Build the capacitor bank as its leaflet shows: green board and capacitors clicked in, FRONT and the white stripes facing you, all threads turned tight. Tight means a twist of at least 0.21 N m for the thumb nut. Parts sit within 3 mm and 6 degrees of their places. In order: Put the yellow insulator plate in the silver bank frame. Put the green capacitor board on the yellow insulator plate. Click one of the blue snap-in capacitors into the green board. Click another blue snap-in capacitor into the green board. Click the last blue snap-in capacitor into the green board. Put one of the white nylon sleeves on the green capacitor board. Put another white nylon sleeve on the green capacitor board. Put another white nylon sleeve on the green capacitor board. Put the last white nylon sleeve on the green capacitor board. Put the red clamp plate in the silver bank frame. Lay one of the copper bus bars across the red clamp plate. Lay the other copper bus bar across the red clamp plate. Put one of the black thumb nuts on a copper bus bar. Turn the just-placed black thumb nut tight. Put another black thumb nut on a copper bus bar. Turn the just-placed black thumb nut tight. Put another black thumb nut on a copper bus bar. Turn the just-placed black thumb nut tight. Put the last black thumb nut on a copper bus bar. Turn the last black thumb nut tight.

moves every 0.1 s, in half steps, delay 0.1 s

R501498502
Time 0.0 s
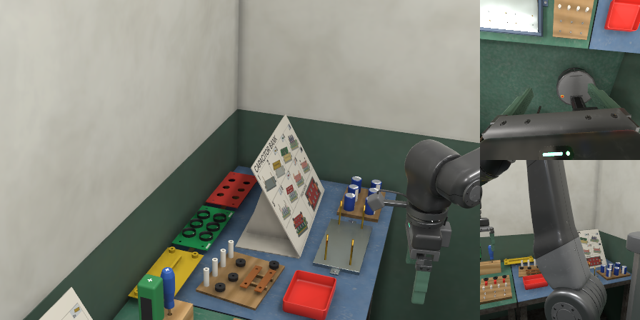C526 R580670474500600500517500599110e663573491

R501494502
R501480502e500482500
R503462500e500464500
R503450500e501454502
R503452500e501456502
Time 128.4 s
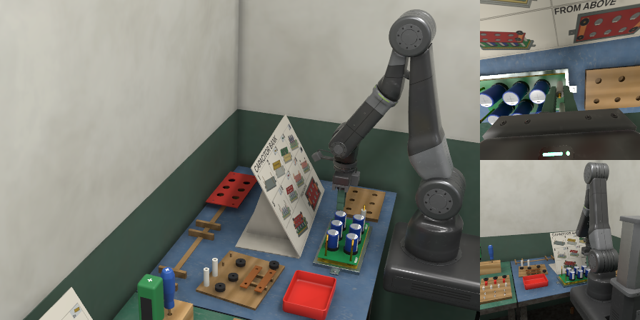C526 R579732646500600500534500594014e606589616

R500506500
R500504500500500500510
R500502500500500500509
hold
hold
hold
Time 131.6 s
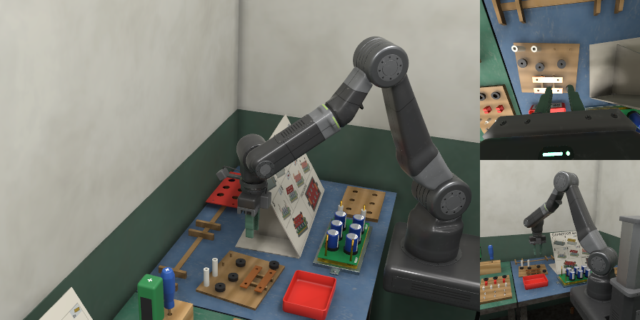C526 R507717586500600500534500594031e580601588

R413534475
R428546477
R457548486
R483540493
R497522499
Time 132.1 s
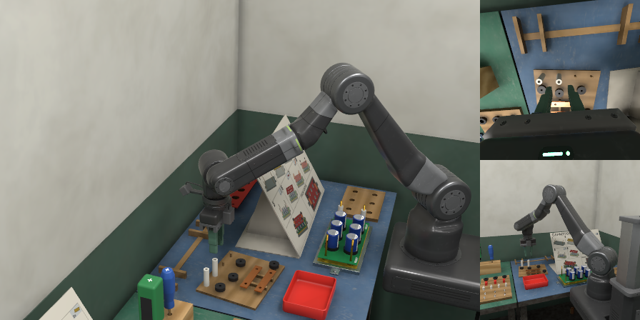C526 R486726581501600500534500594031e562615583

hold
R503498501
hold
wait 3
R503496503
hold
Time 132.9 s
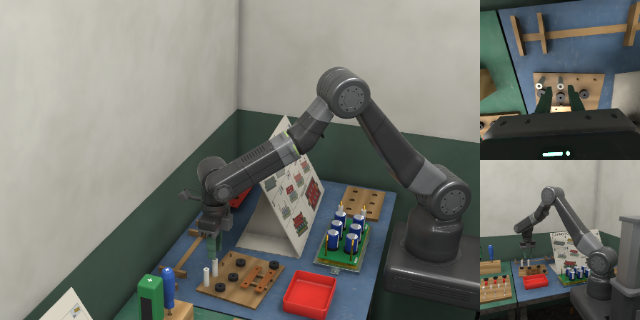C526 R485729580500600500534500594031e561617583

hold
hold
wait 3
R503512501
R502528499
R502534499
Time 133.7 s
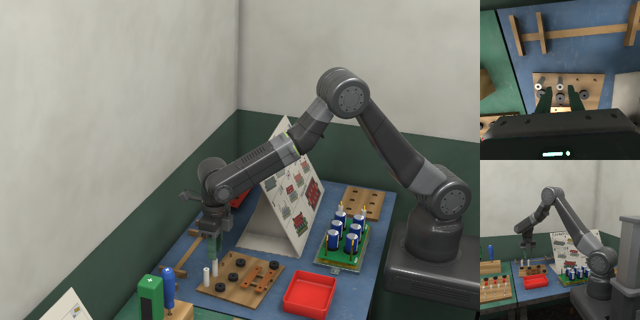C526 R485731581500600500534500594031e560617583

R504532501
R504522501
R503510501
R503504501
hold
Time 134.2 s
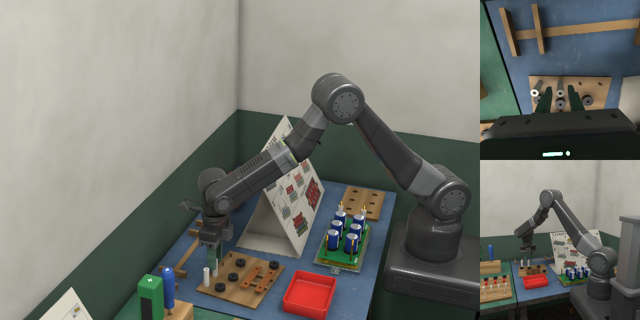C526 R485737580500600500534500594031e558620582

hold
R501498502500500500470
hold
hold
hold
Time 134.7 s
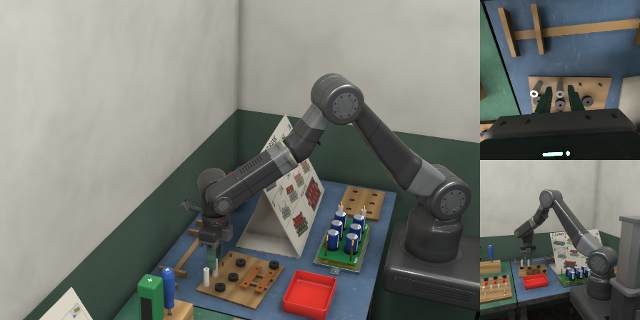C526 R485738581500600500534500594031e557620582

hold
hold
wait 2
R503482501
R506464500
R520446503
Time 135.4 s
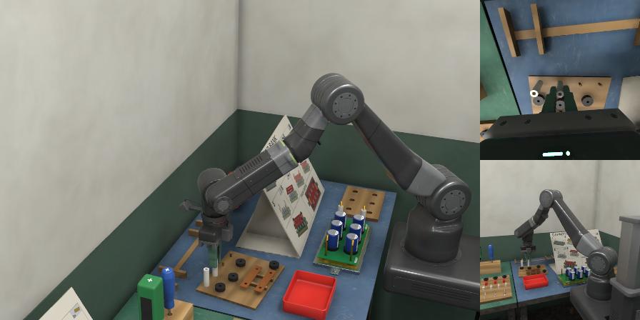C526 R485737581500600500534500594014e558620582

R541438507
R567438510
R587448512
R596458513
R600464514
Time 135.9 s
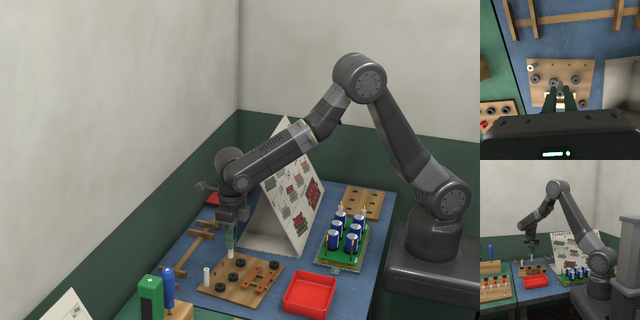C526 R498722582500600500534500594014e572607585

R603470515
R603472515
R603476515
R605478514
R605480516
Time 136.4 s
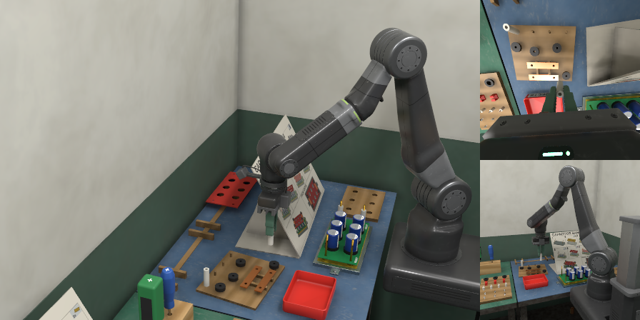C526 R525715586500600500534500594014e593593589

R605482516
R603484515
R603486515
R605490514
R605494514
